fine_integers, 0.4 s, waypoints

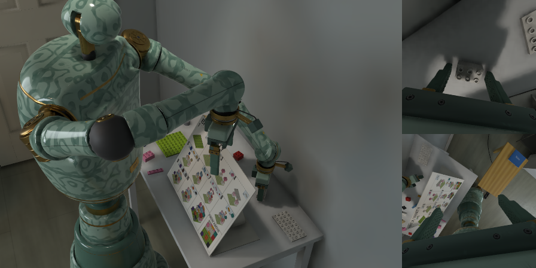R 465 -103 511, 0 0 -100, 0 -100 0, 110. L 527 282 21, 0 1 -100, 5 -100 -1, 65. Base. Camera 696 -951 1302, -25 73 -63, 94 33 2
46528,-10274,51130,31403,-10,28,11000,52692,28209,2083,-31294,-833,5,6546,0,0,0

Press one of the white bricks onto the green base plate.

46520,-10256,51145,31403,-8,31,11000,52736,28203,2111,-31282,-840,-26,2546,12,4,-3
